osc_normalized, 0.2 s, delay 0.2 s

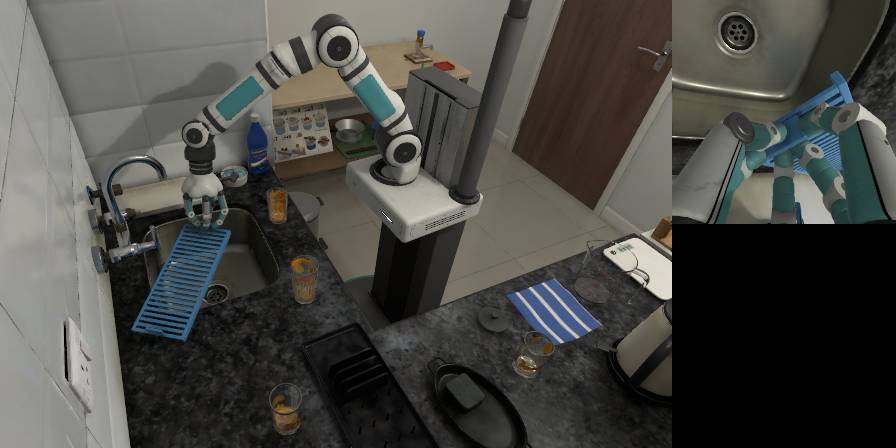R 626 -86 977, 16 26 -95, 63 71 30, 1, tips 0 -10 144, 26 -1 144, 5 5 147, -5 6 147, -23 -2 144. Base. Camera 797 886 1804, -39 -64 -66, -87 49 5

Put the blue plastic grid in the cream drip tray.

[-0.122, -0.327, -0.013, -0.006, -0.022, -0.187, 0.58, 0.000, 0.000, 0.000, 0.000, -0.009, 0.000, 0.000, 0.000, 0.000, 0.006, 0.006, 0.006, 0.000, 0.000, -0.006, 0.000, 0.000, 0.000]
